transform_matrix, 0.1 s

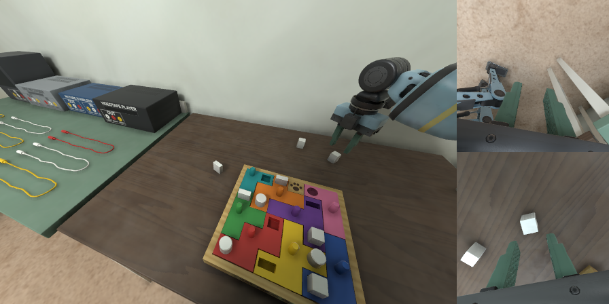R 608 -385 77, 0 0 -100, -89 -45 0, 37. L 171 503 113, 0 -1 -100, 96 26 0, 31. Base. Head -3 40. Camera 239 -4 379, 76 -4 -65, -5 -100 0
right matrix: 0.448 -0.894 -0.004 0.608 -0.894 -0.448 0.001 -0.385 -0.003 0.003 -1.000 0.077; gripper: 0.037
left matrix: -0.263 0.965 0.004 0.171 0.965 0.264 -0.010 0.503 -0.011 0.002 -1.000 0.113; gripper: 0.031
base: 0.000 0.000 0.000
head: -0.049 0.706

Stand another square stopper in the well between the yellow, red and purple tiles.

right matrix: 0.447 -0.894 0.002 0.616 -0.894 -0.447 -0.004 -0.394 0.004 -0.001 -1.000 0.062
left matrix: -0.263 0.965 0.004 0.171 0.965 0.263 -0.009 0.503 -0.010 0.002 -1.000 0.113
head: -0.047 0.706
